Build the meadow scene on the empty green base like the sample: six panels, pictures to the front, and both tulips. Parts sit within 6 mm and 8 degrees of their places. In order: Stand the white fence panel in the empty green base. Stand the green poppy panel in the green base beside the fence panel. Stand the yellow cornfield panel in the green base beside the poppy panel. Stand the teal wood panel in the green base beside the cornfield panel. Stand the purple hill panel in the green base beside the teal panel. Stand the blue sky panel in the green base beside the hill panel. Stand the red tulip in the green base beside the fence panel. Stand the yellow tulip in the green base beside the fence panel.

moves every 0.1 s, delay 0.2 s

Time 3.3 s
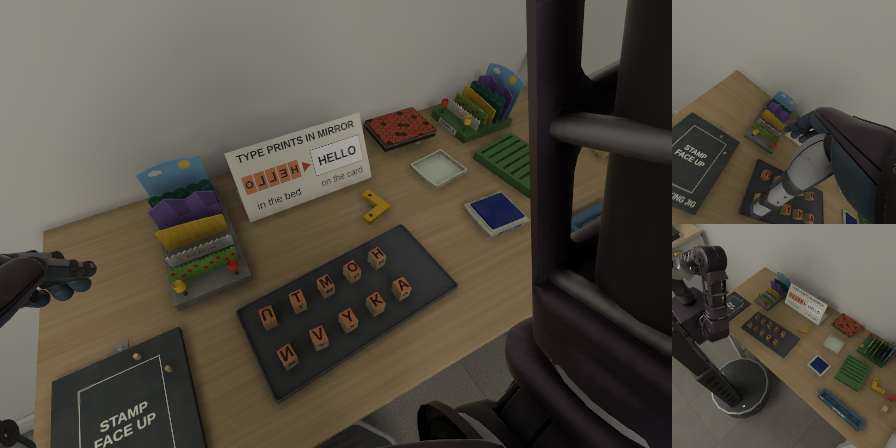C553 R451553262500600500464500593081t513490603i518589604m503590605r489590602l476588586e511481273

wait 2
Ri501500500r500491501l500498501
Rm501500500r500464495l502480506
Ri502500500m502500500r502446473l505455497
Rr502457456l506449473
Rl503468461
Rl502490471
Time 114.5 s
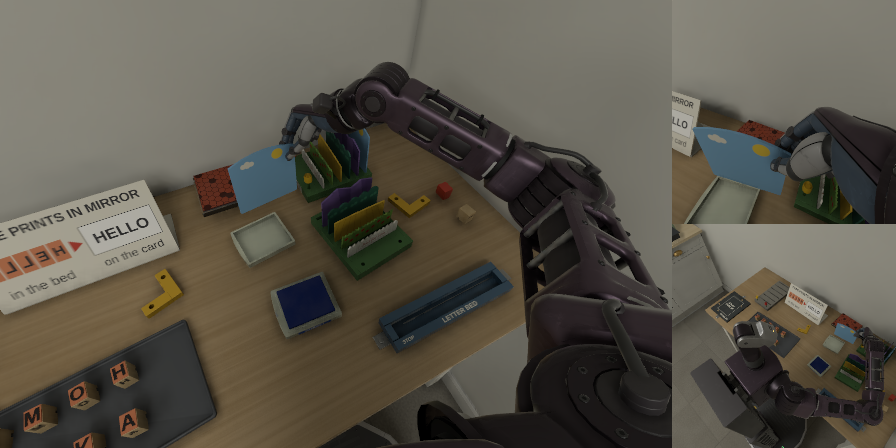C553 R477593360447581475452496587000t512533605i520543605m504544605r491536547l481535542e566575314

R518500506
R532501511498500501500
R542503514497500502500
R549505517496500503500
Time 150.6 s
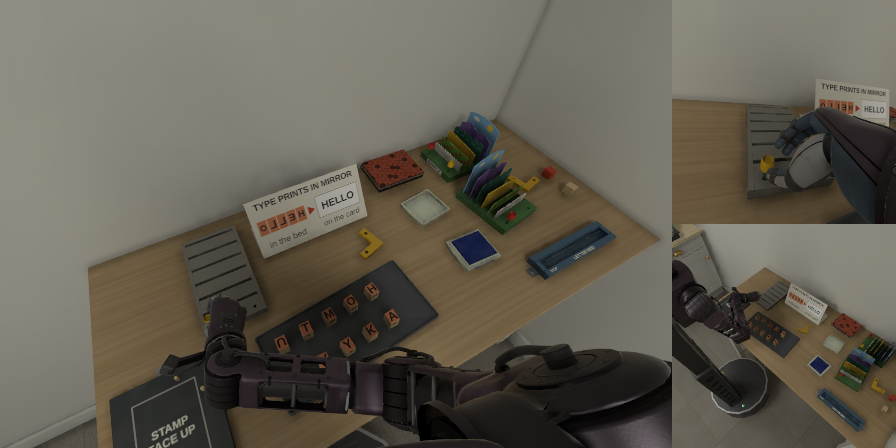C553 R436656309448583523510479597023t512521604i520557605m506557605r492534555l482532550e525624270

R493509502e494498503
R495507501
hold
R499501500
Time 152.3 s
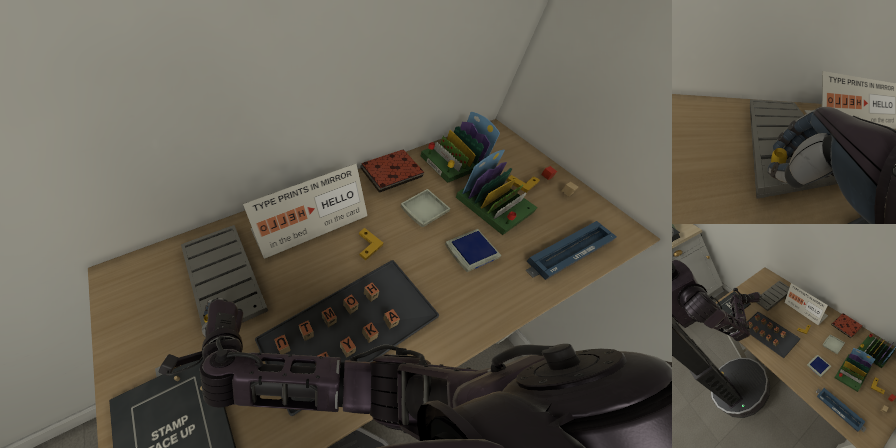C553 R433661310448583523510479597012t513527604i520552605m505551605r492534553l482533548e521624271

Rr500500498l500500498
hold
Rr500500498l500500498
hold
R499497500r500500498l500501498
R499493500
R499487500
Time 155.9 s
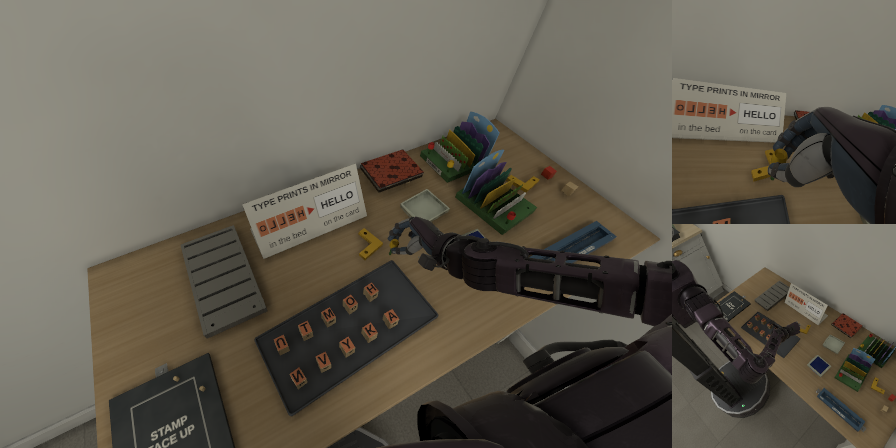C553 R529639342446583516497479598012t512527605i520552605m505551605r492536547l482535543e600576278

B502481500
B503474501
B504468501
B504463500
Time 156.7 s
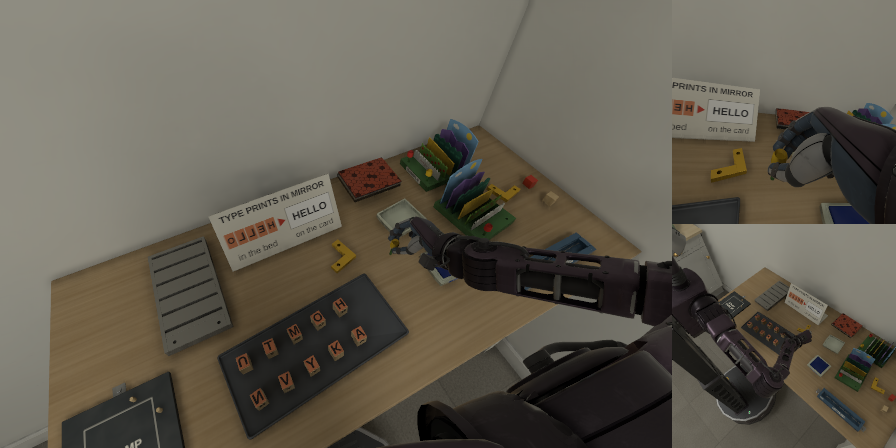C553 R529639342446583516497479598012t512527605i520552605m505551605r492536547l482535543e599576277

B506443501
B506441501
B507441500
B507440501
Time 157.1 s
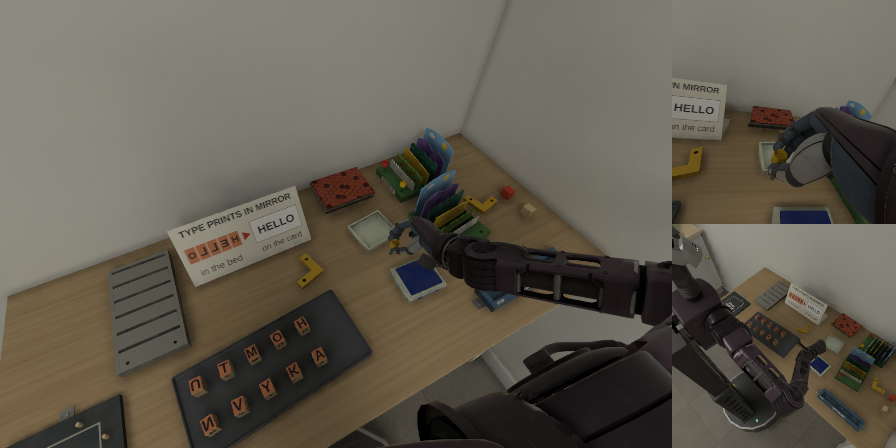C553 R529639342446583516497479598012t512527605i520552605m505551605r492536547l482535543e598576277

B507440501
B506442501
B506443501
B506446501
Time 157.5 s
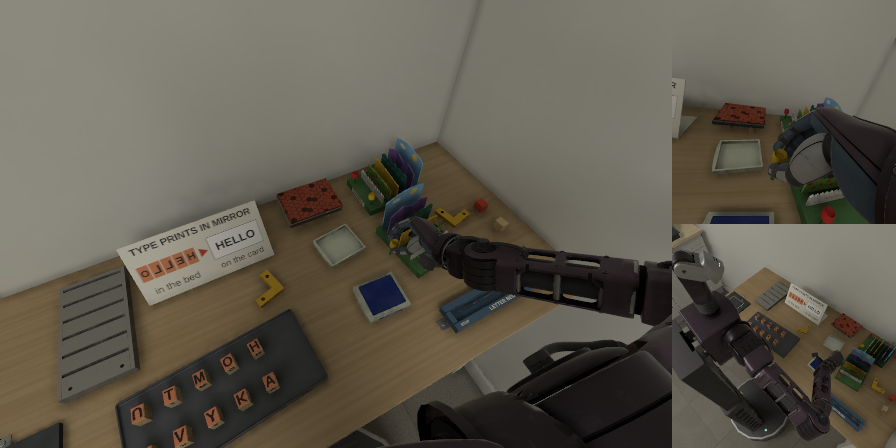C553 R528639342446583516497480598012t512527605i520552605m505551605r492536547l482535543e598576277

B506449500
B505454500
B505458501
B504463501
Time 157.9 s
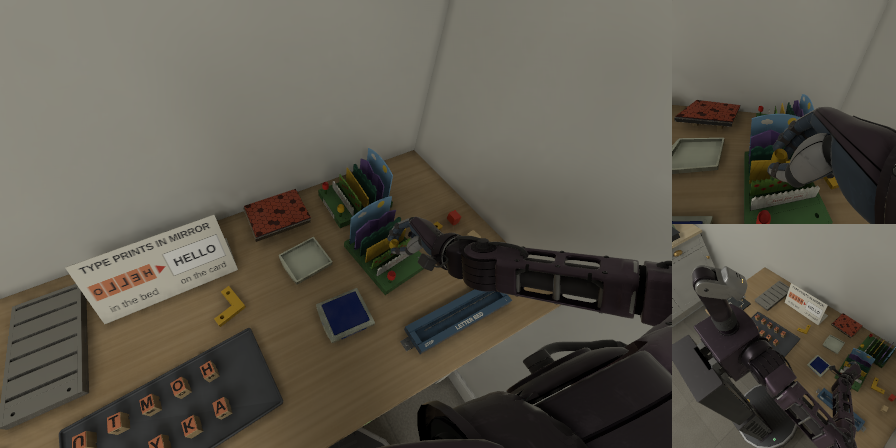C553 R528639342446583516497480598012t512527605i520552605m505551605r492536547l482535543e598576277

B503468500
B503474500
B502481500
B501487500
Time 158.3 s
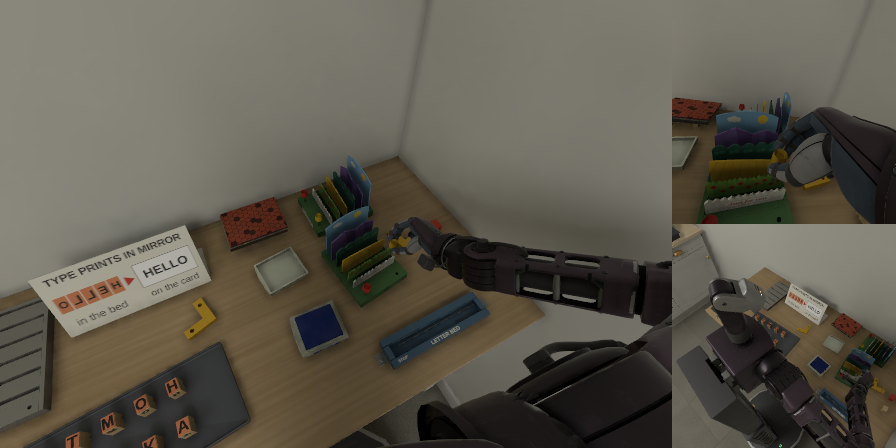C553 R528639342446583515497480598012t512527605i520552605m505551605r492536547l482535543e599576277

B501494500
hold
hold
hold
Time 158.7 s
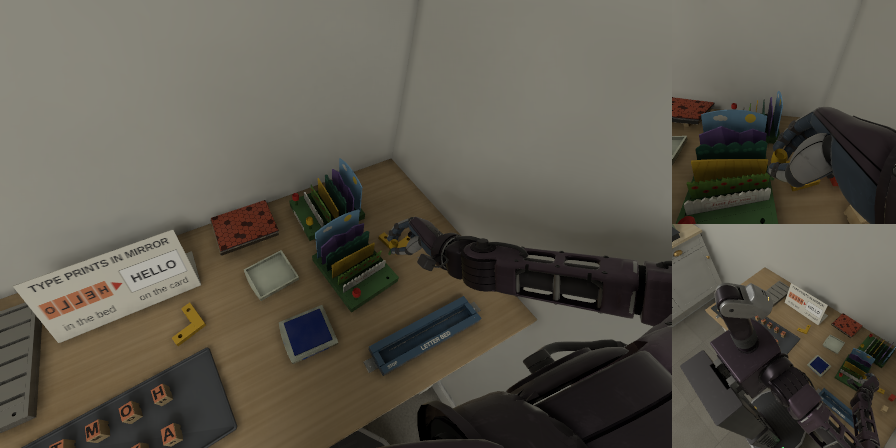C553 R528639342446583516497479598012t512527605i520552605m505551605r492536547l482535543e600576278

hold
hold
Rt500512496i500497500m500492497
hold
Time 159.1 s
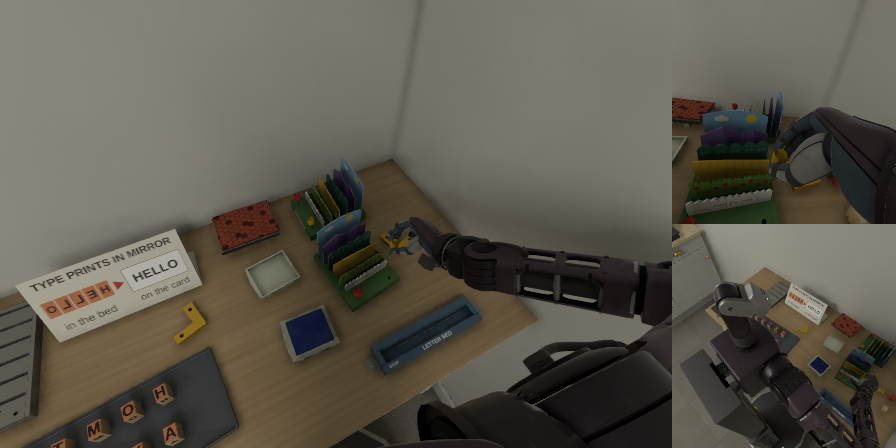C553 R529639342446583516497479598012t512527605i520552605m505551605r492536547l482535543e601576278

hold
hold
hold
R497505499
R496512497
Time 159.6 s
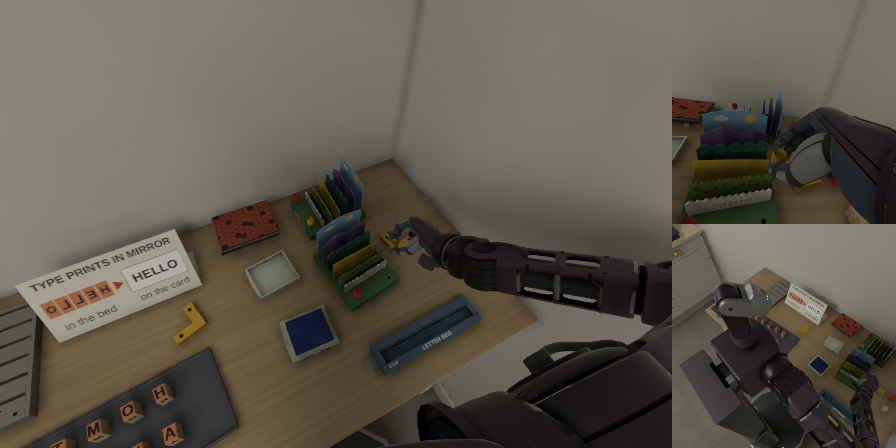C553 R529639342446583516497479598012t512527605i520552605m506551605r492536547l482535543e601576278

R495518497
R496520497
R497519498
R498515499
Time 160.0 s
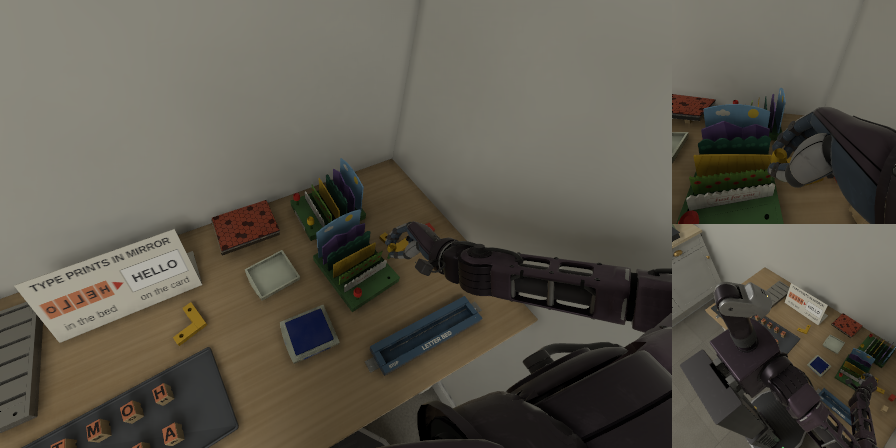C553 R528643342446583516497479598012t512527605i520552605m506551605r492536547l482535543e599580277

R499508500
hold
R499500499
hold
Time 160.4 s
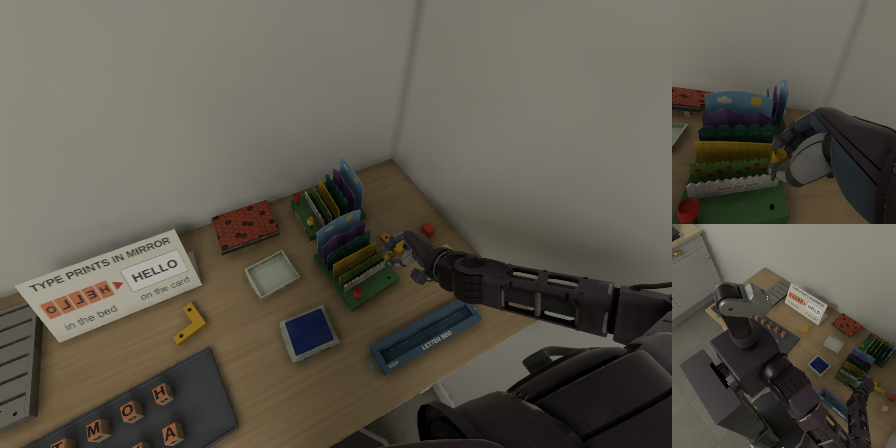C553 R527649341446583516497479598012t512527605i520552605m506551605r492536547l482535543e597585276

hold
Rt501512496i499496498m499492496
hold
R498499500
hold
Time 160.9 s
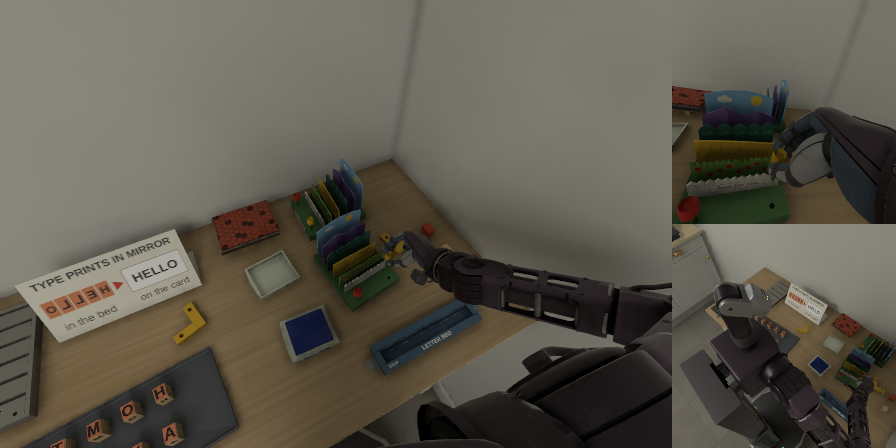C553 R527649341446583516497479598012t513527605i520552605m505551605r492536547l482535543e597585276

hold
hold
R501505497499499498500
R503511494498499496500
R503513494498500495500
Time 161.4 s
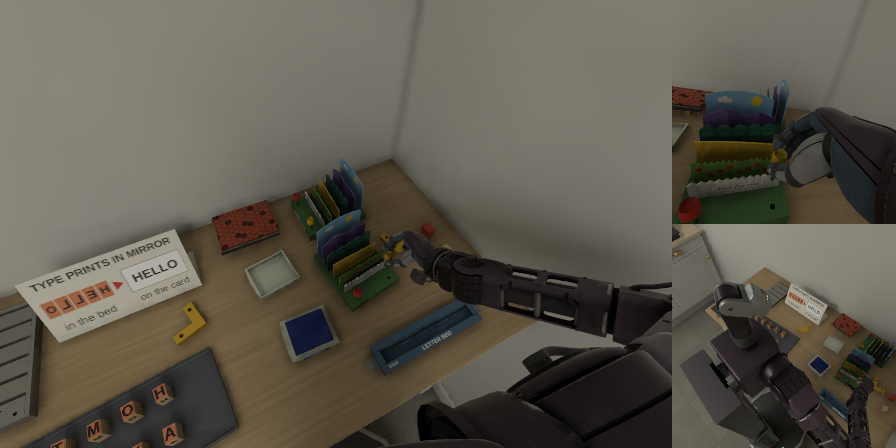C553 R527649341446583516497479598012t513527605i520552605m505551605r492536547l482535543e597585276

R502512494498500496500
R502511496499500497500
R501510497499500498500
R500508498
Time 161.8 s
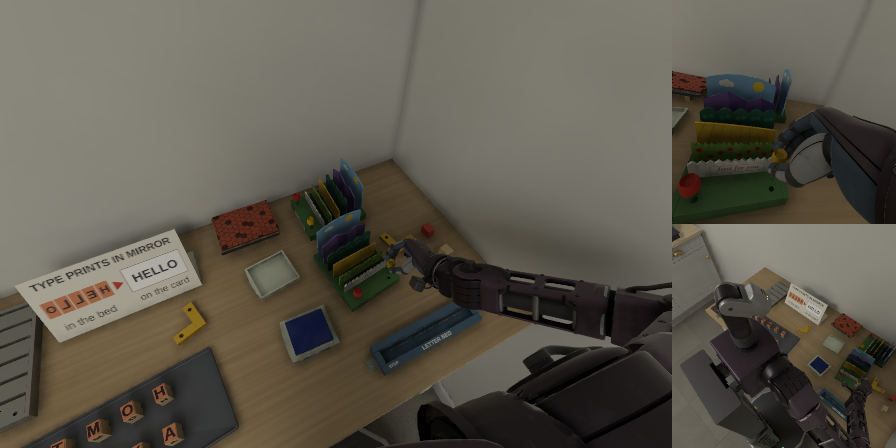C553 R528654339450586513495482598012t513527605i520552605m505551605r492536547l482535543e597586276

R499505499
R499504500
R499504500
R499503500
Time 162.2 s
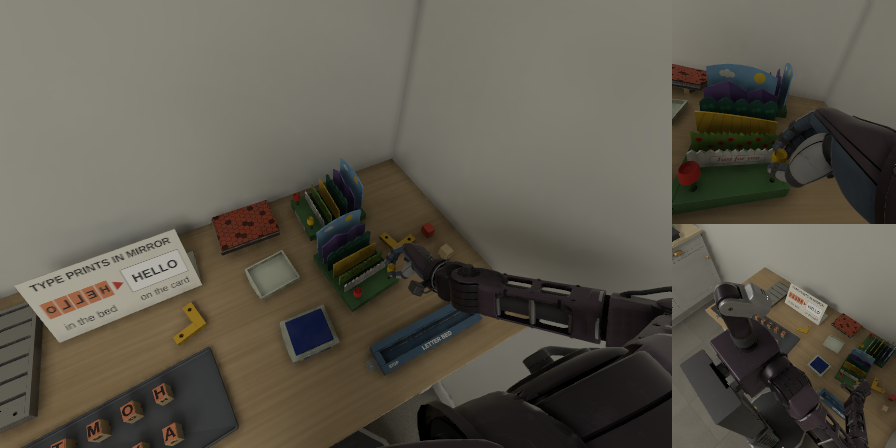C553 R529657338452587512495483598012t513527605i520552605m505551605r492536547l482535543e596588275

Rt499512496m500493497
hold
hold
R499503500
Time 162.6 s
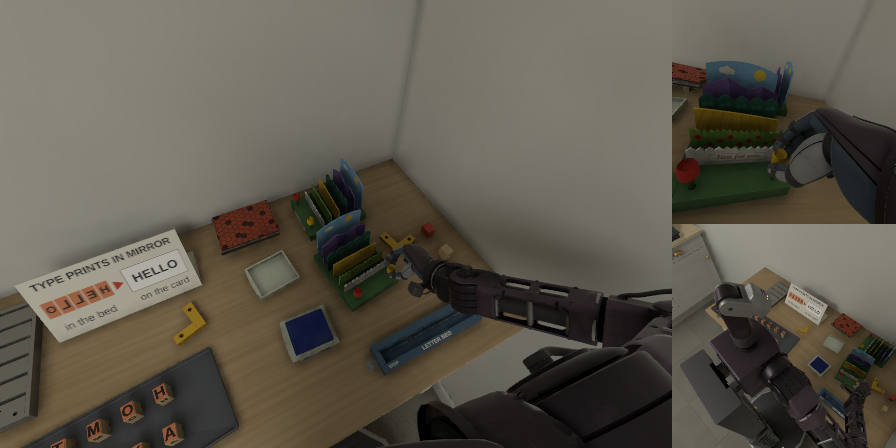C553 R529658338452587512495483598012t513527605i520552605m505551605r492536547l482535543e596589275

R499506500
R499508500
R500507499t500510497i499498499m500495498
R499504499t500503499i500499500m500498499
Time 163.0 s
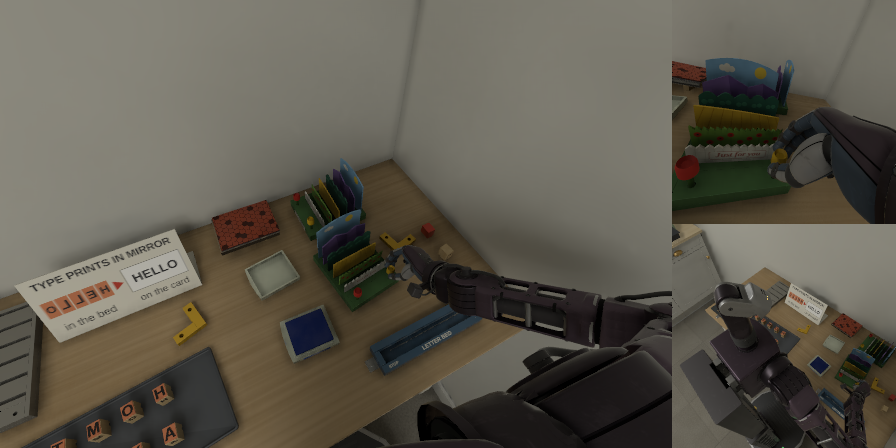C553 R529660338452587512495483598012t513527604i520551605m505551605r492536547l482535543e595590275

Rt500499500i500501500m500501500
R499500500t500497500i500503500m500503500
Rt500496500i500504500m500503500
Rt500497500
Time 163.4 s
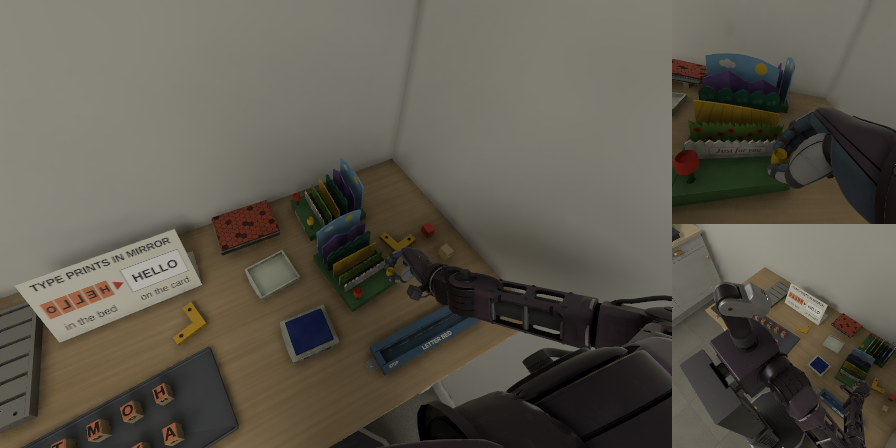C553 R529661338452587512495483598015t513525605i520553605m505552605r492536547l482535543e595591274

Ri500501500m500502500r500499502l500500501
Rm500502500r500497503l500499503
Rr500498505l500498505
Ri500501501
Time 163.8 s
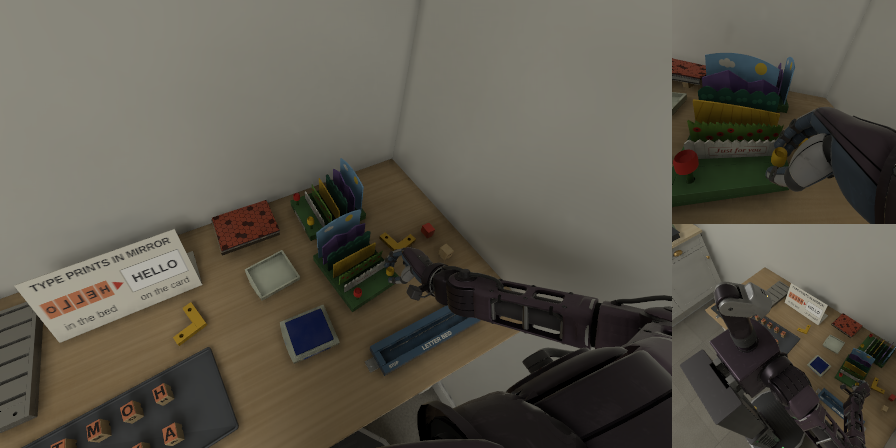C553 R529661338452587512495483598021t513522605i520556605m506555605r492535548l482535543e595591274

Rl500500503
Rr500500502l500500502
hold
Rr500500502l501500501
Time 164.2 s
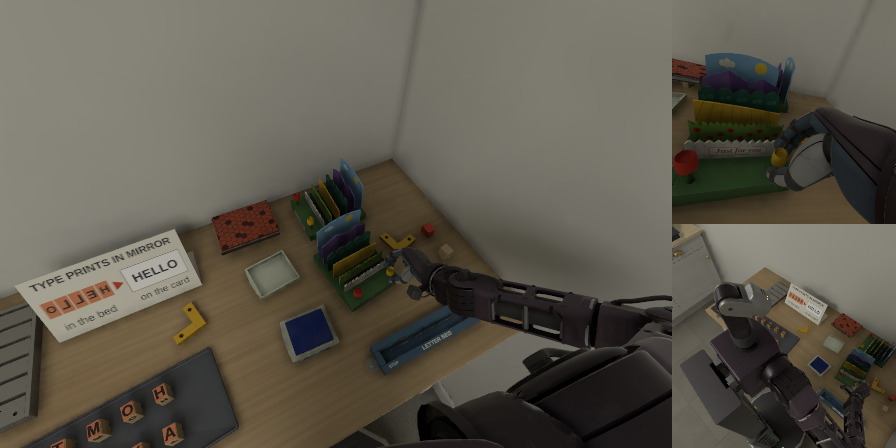C553 R529661338452587512495483598022t513522605i520557606m506557605r492534552l482533548e595591274

Rr500500502l501500501
hold
hold
R504491499
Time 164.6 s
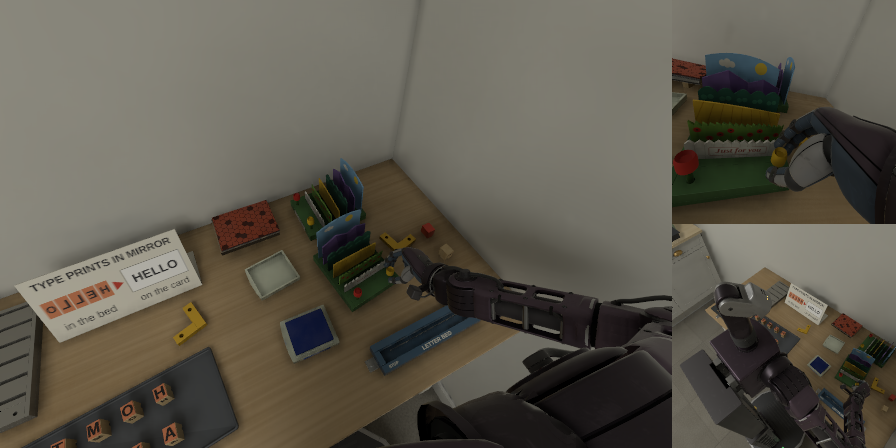C553 R529661338452587512495483598022t513522605i520557606m506557605r492534555l482533550e595591274

R509483497
R512475496
R513472496t500494500i500505500m500506500e515467504
R514463496t500482500i500517500m500518500
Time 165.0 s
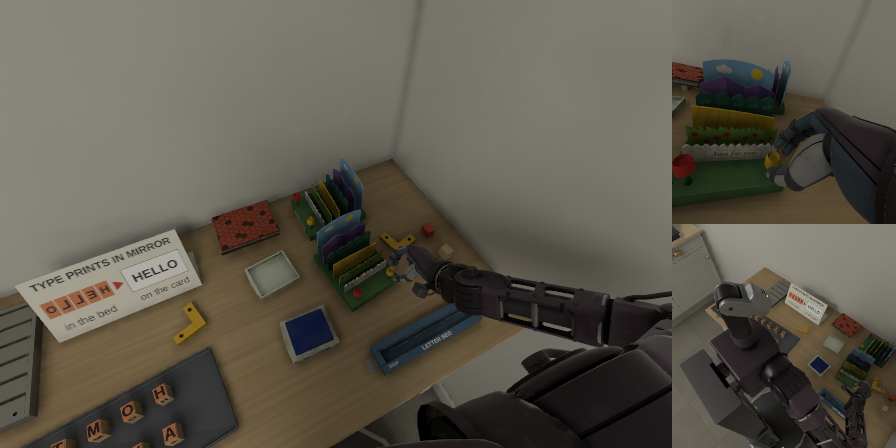C553 R532657338452587512495483598022t513522605i520557606m506557605r492534555l482533550e597588274

R515457496t500482500i500518500m500518500
R513455496
R509458497
R504466498
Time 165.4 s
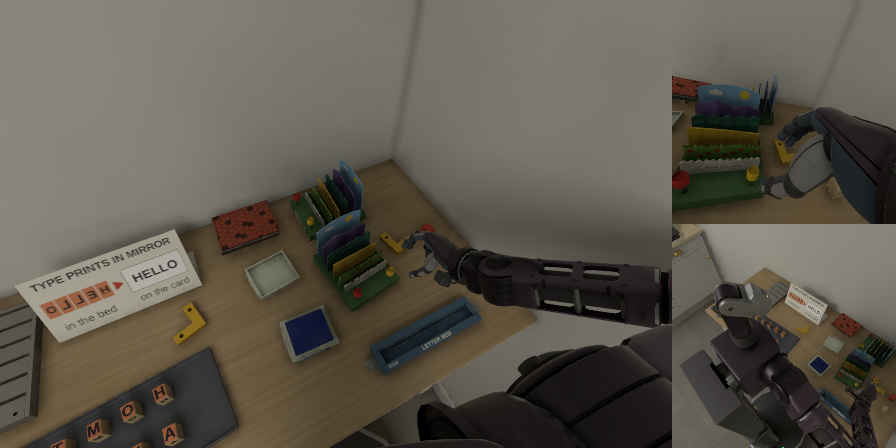C553 R538643336452587513495483598054t513506605i520573606m506573605r492534555l482533550e603572276

R501474499
R500485500
hold
hold
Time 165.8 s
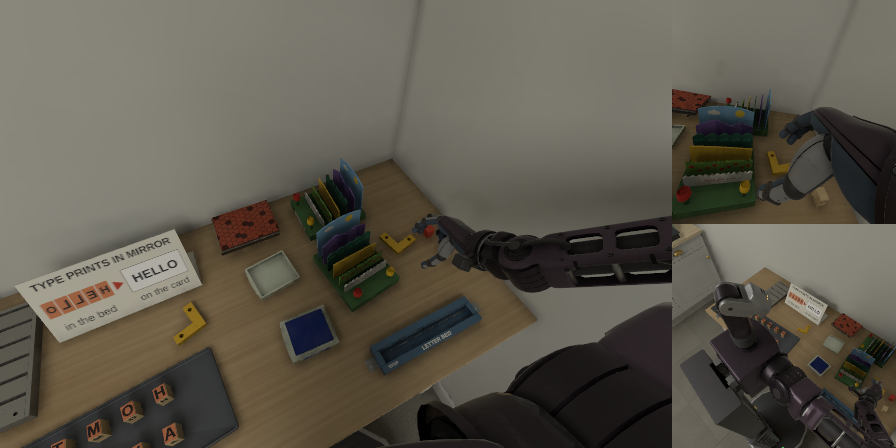C553 R540630335452587512495483598060t513503605i520576606m506576605r492534555l482533550e603550283

hold
hold
hold
R498501500
hold
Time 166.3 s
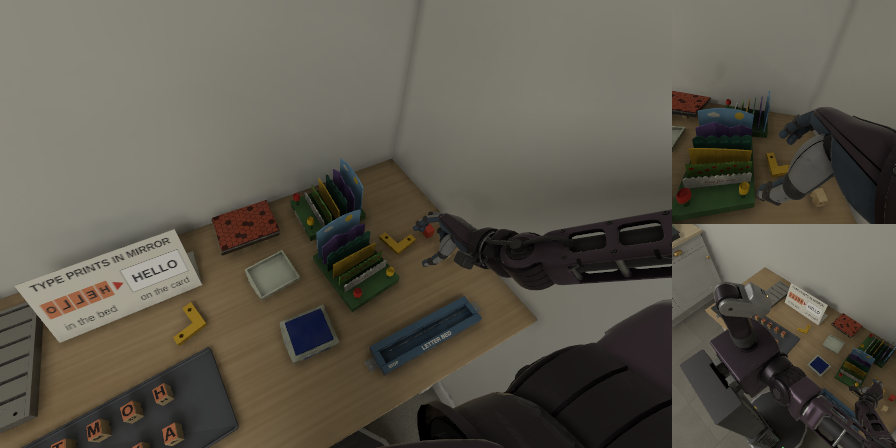C553 R540629335452587512495483598060t513503605i520576606m506576605r492534555l482533550e602548284

hold
hold
hold
hold
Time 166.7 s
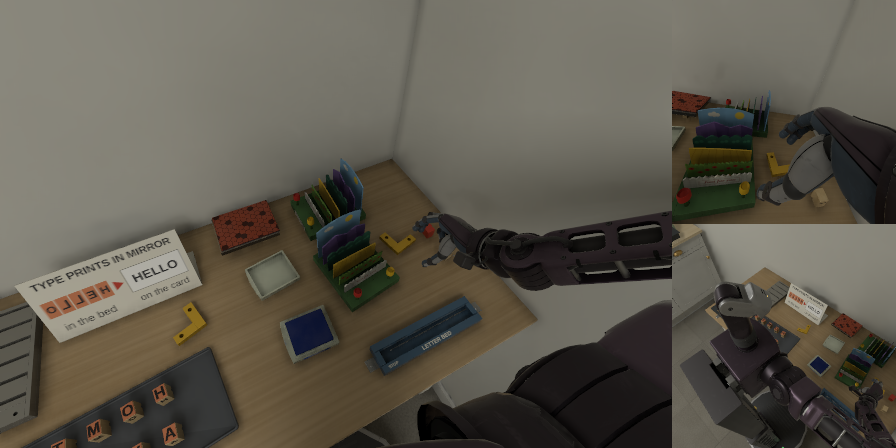C553 R540630335452587512495483598060t513503605i520576606m506576605r492534555l482533550e602548284

hold
hold
hold
hold
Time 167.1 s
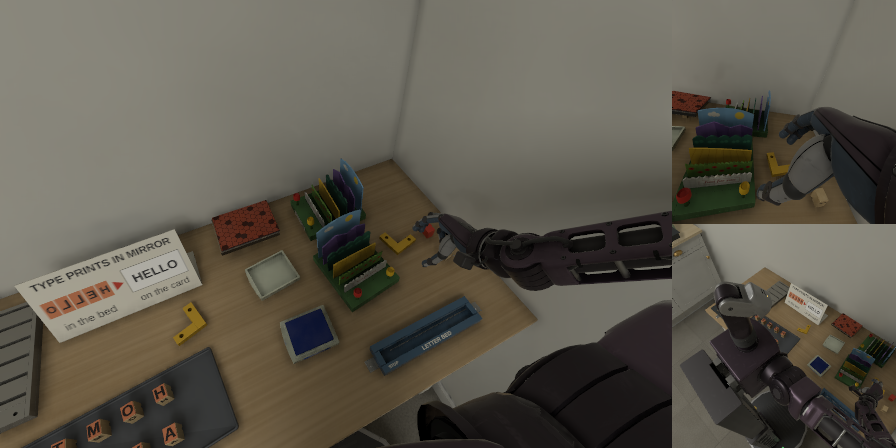C553 R540630335452587512495483598060t513503605i520576606m506576605r492534555l482533550e602548284

hold
hold
hold
hold
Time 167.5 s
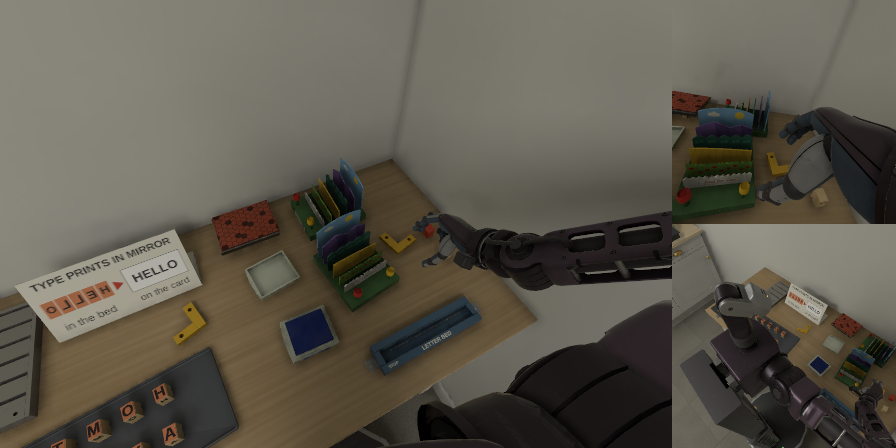C553 R540630335452587512495483598060t513503605i520576606m506576605r492534555l482533550e602548284

done
